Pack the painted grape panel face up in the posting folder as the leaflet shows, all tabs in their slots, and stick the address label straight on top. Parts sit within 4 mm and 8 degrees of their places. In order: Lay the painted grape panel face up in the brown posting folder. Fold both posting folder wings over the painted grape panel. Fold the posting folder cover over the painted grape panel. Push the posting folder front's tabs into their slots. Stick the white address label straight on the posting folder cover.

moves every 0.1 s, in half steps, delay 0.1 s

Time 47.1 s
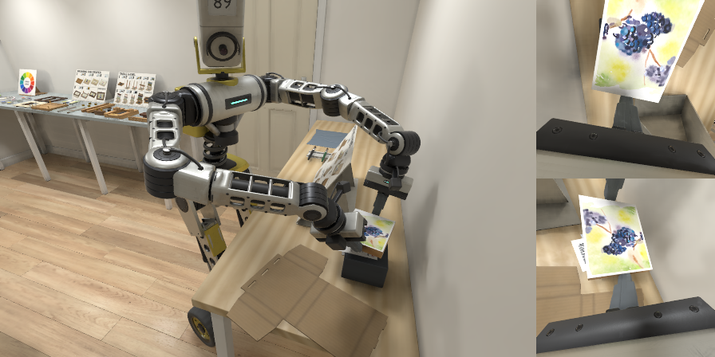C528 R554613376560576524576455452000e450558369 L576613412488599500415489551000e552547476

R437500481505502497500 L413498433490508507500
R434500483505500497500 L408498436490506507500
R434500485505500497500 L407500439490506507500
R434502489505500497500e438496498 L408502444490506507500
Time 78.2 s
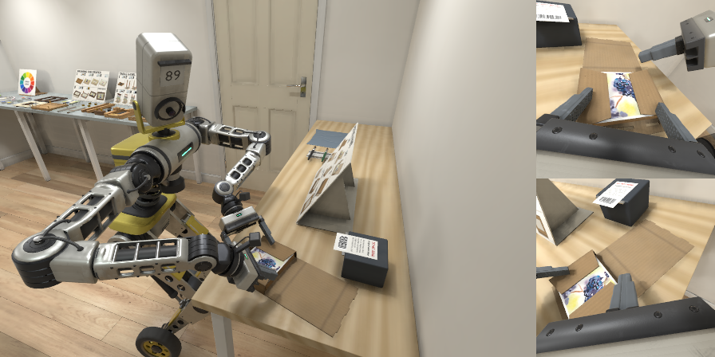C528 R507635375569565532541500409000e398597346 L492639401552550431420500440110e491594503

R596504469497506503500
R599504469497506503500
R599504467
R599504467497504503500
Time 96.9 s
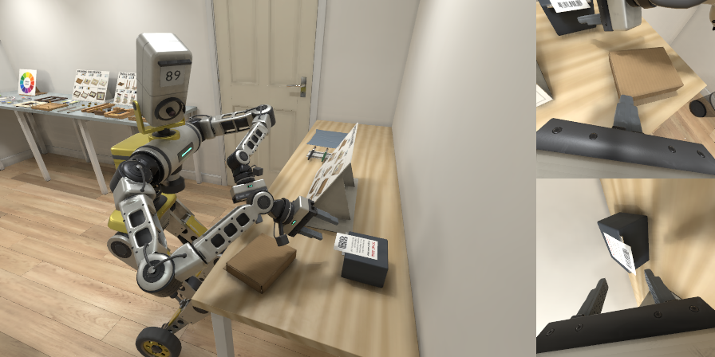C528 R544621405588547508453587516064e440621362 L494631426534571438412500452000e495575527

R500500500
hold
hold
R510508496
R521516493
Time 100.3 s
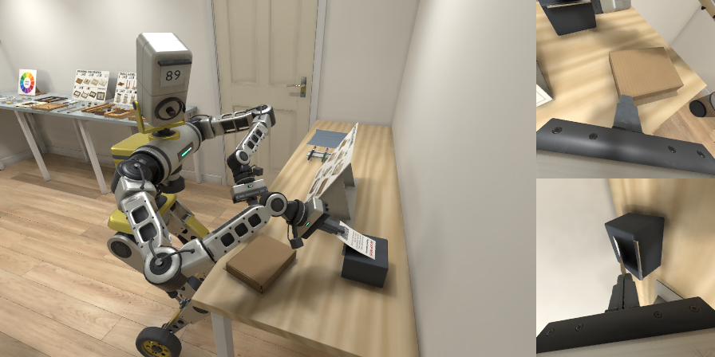C528 R552618402588547509453586517000e444616363 L494631426534571438412500452000e495574527

R453470501500476500500
R441486497500464500500e442472456
R435500494500456500500
R429506491500450500500
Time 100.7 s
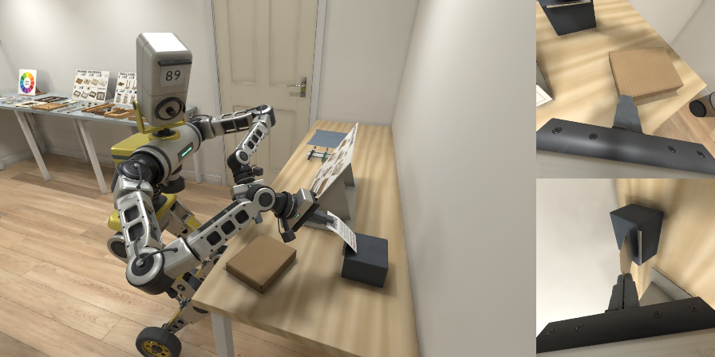C528 R542611402585547523450586508000e436611356 L494631426534571438412500452000e495575527

R428506490501448501500
R427506488501448501500
R427508488500448500500
R427508488501448499500
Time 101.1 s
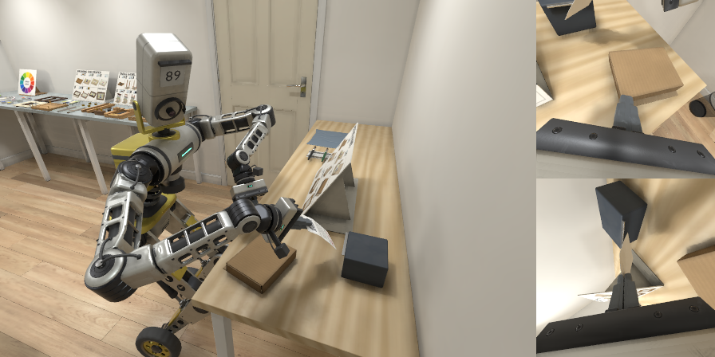C528 R526613400570547553450586489000e422607349 L494631425534571438412500452000e495575527

R424508488501448499500
R422508487500448500500
R424510485500448500500
R424510485501450501500
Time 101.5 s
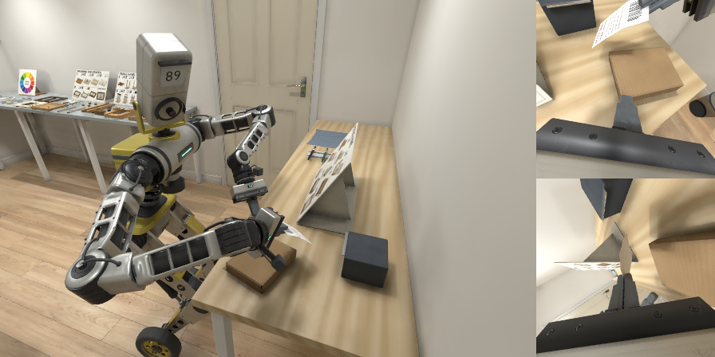C528 R509614397546547576459587472000e415606348 L494631425534571438412500452000e495575527

R429512485501454501500
R453522490500468500500
R479528496500484500500
R493520499
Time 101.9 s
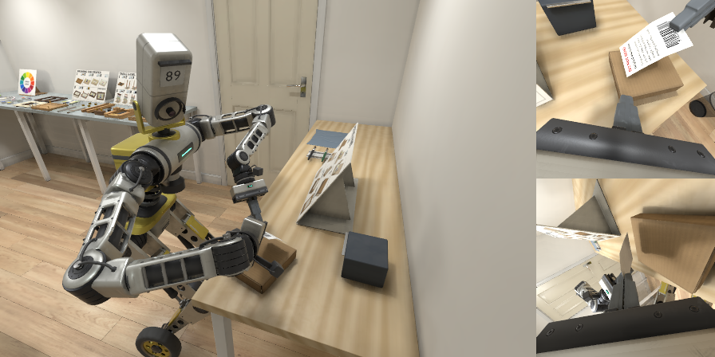C528 R495617394520546586470587461000e414607348 L494631426534571438412500452000e495575527

hold
R500502500
hold
R500502500
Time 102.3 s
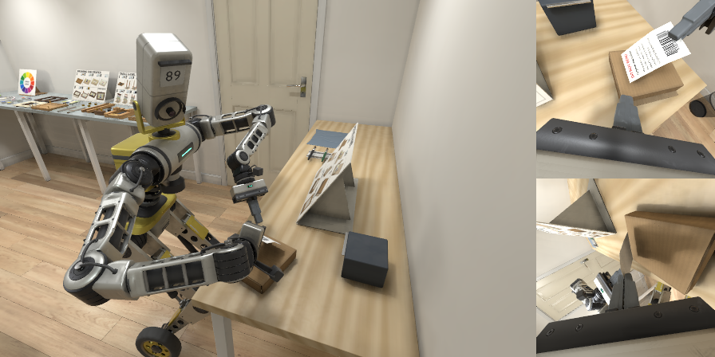C528 R494619394518546587470587460000e414608348 L494631426534571438412500452000e495575527

R501510499
R500520497
R497524494
R493524490
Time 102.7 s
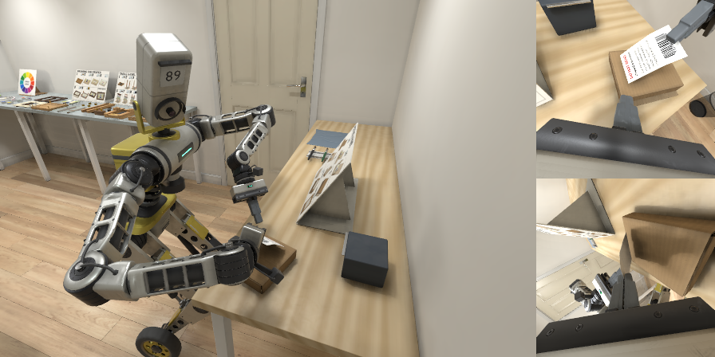C528 R495622394518546587470587460000e414608348 L494631425534571438412500452000e495575527

R493524487
R493524487
R492524489
R492526491 L501500496
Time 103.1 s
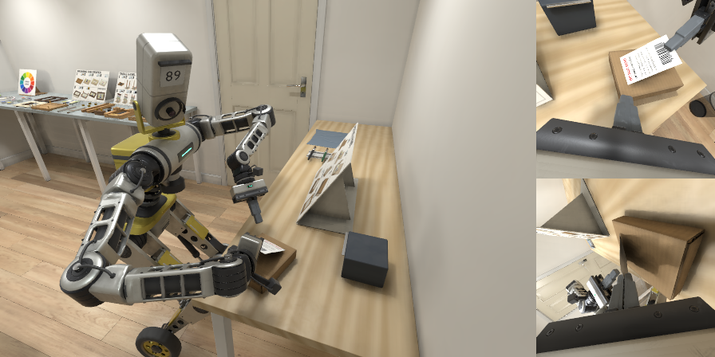C528 R493627392518546587470587460000e411609348 L494631425534571438412500452000e495575527

R493526493 L506504475
R496526493 L509508449
R497526494 L510510439
R497524497 L513510439e493508445
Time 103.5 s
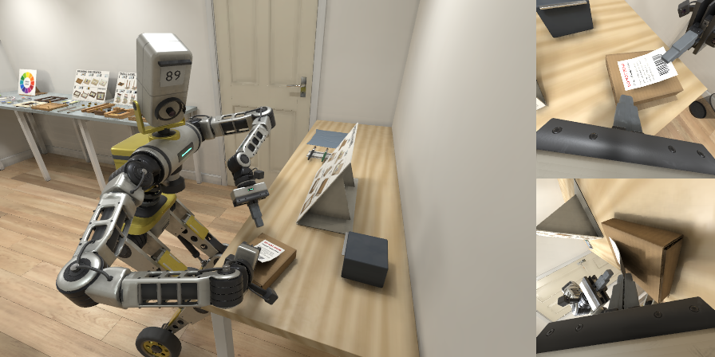C528 R492633390518546587470587460000e410609348 L495632420534571438412500452000e494576521

R500514500 L513510439e490506445
R500504500 L512510441
L512508441
L510508445
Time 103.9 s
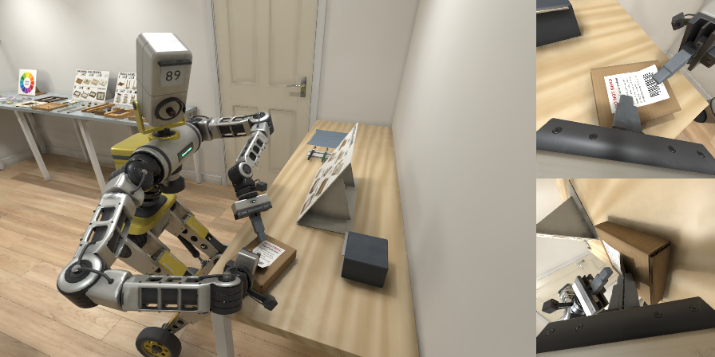C528 R491636389518546587470587460000e410610348 L497635406534571438412500452000e492578509

L504512465
L501514487
L501512499
L500510500
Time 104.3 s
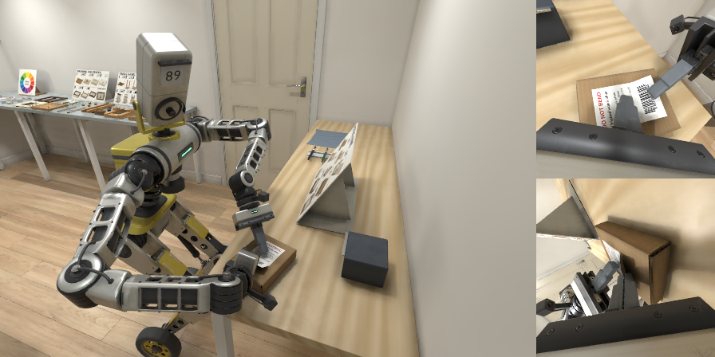C528 R491636389518546587470587460000e409610348 L499637398534571438412500452000e490581502

hold
R501498501500498500500
hold
L499508501
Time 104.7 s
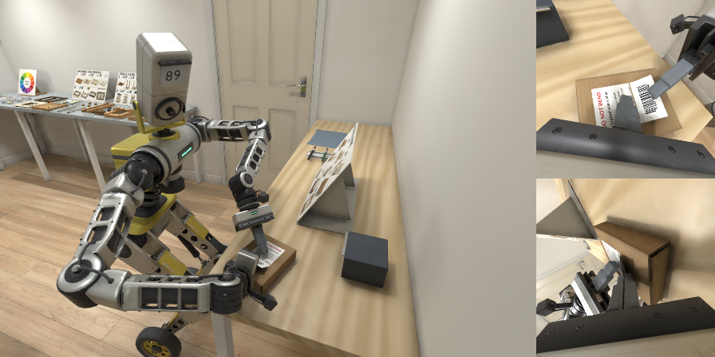C528 R491636389518547587470586459000e410610348 L499637398534570438412500452000e490582502

R499496501501500499516
R499494499
R496496496
R492496486
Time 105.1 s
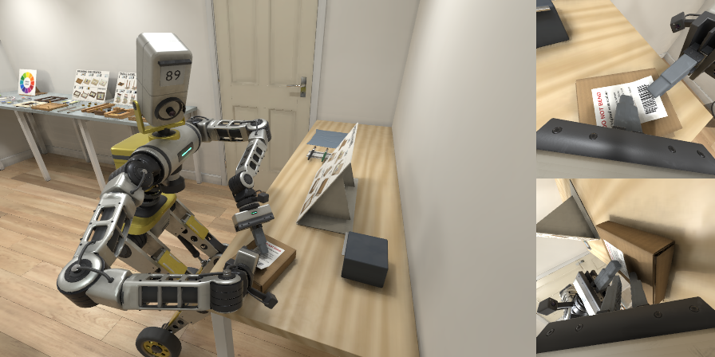C528 R491635390518547587471587460016e410609348 L499638398534570437412500452000e490582502

R485498479
R479498470
R478494469
R485480476
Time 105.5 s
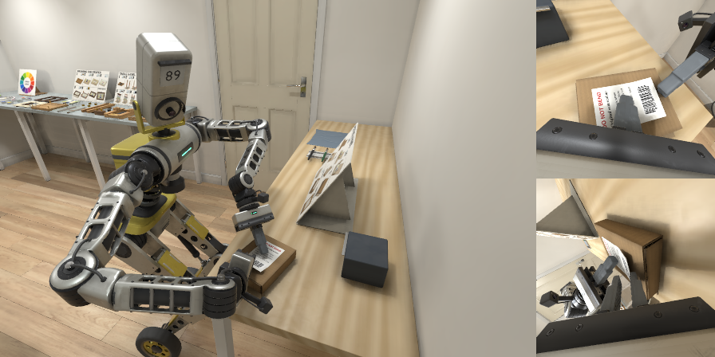C528 R488634385518546587471587460016e407607347 L499638398534570437412500452000e490582502

R494468491
R514476517
R529496538
R529520541
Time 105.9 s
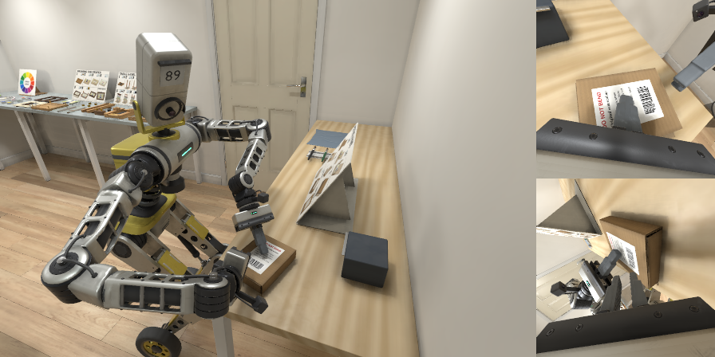C528 R487629384518547587471587460016e406605347 L499638398534570437412500452000e490582502

R522534531 L501508501
R513532518 L504508504
R507522507 L507510510
R500512497 L515510521
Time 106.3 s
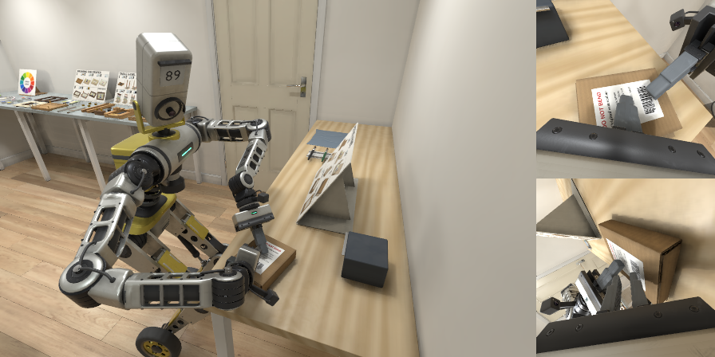C528 R492635391518546587471587460016e411610348 L499638398534570437412500452000e491582502

R494510491 L524510533
R490508484 L529510538e510492533
R487506482 L527508536
R489496483 L518498524
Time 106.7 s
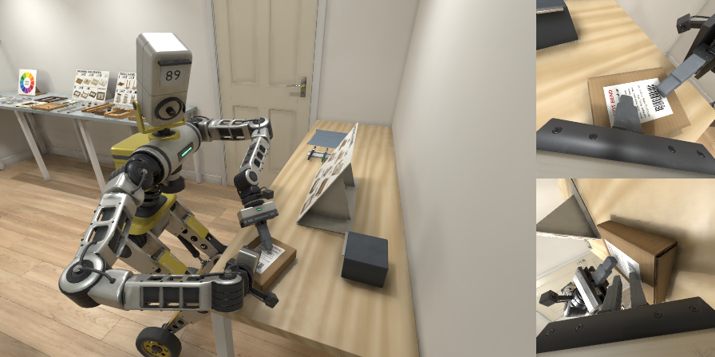C528 R492635390518545587472587461014e410610348 L503638403534570437412500452000e492581507

R492486489 L513488516
R497486494 L506486509
hold
L500500500
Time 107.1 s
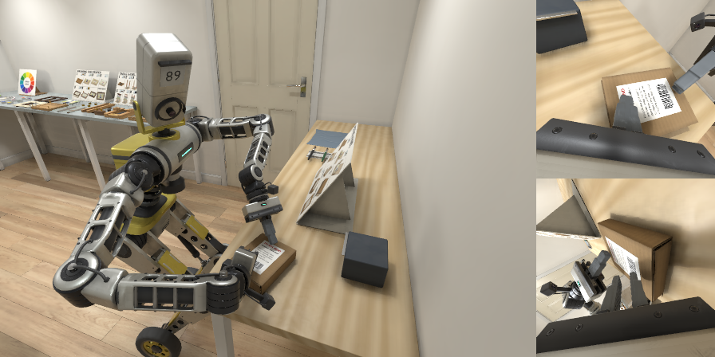C528 R490633388518546587471587460016e408608348 L505636407534570438412500452000e493580511

hold
R499494499500500500540 L499494501500500500540
R497468489500500500540 L496466510500500500540
R494442477500500500540 L494436520500500500540
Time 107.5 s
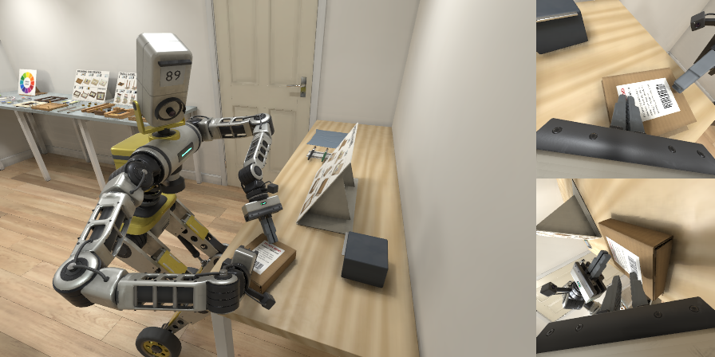C528 R490632387518546587470587460016e408608348 L505634407534571438412500452018e493579511

R493436465500500500540 L493426535500500500526
R493446456500500500540 L494434548e497452551
R490452450500500500526 L497438557
R489458452 L497444554
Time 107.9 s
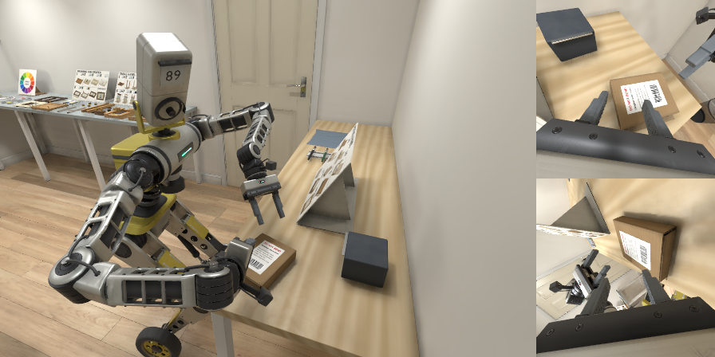C528 R488619379518546587470587460056e409604347 L504619416534570438412500452060e493570519

R495474472 L497466534
L500490511
hold
R500502500
